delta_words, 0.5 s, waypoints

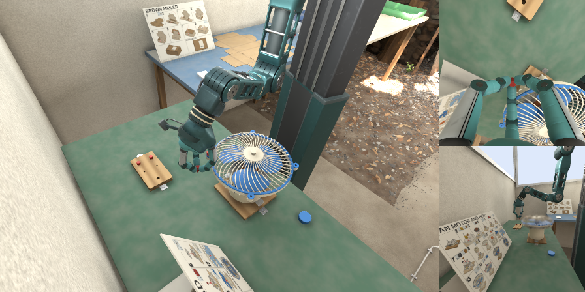R -36 513 449, 0 100 0, 76 0 65, 8, tips 0 -11 152, 12 7 152, -11 6 152. Base. Camera 1479, 3 69 72, 100 -5 0

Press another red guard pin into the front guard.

R right 108 up 37 near 65 ccw 17 close 8t500511494i485491491m515491491 B500500500
